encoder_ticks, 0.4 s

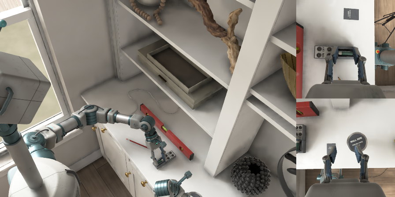R joints 64 53 -59 120 -130 85 55, 541 -226 92, 56 4 -83, 7 -100 0, 53. L joints 72 24 -70 82 -89 70 -36, 556 -16 37, -1 -58 -82, -100 -5 4, 43. Torso joints 321. Base. Camera 118 -590 1356, 35 55 -75, 84 -54 0
2781,2646,1380,3417,566,3020,2670,53,2866,2319,1256,2977,1031,2841,1634,43,321,0,0,2048

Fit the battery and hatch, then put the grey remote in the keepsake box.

2782,2646,1380,3416,567,3019,2669,53,2858,2336,1246,3022,985,2807,1651,34,321,0,0,2048
